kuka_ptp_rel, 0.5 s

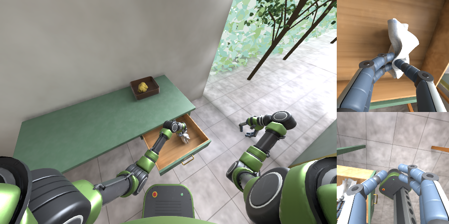R joints 46 20 99 44 -111 109, 472 -519 948, 1 0 -100, -71 -70 -1, 22, tips 0 -20 146, 12 19 147, -12 19 147. L joints -30 13 80 29 -50 140, 540 -109 794, 9 -15 -98, 50 -85 18, 0, tips 0 11 145, 12 -4 148, -12 -5 147. Torso joints 637. Base. Head 0 52. Camera 109 -2 1636, 61 0 -79, 0 -100 0

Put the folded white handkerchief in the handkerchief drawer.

R: PTP_REL {A1 0.01, A2 0.06, A3 -0.15, A4 -0.01, A5 0.04, A6 -0.05}
R: GRIP(21.8)
L: PTP_REL {A1 6.08, A2 -9.58, A3 2.08, A4 15.13, A5 5.52, A6 -17.41}
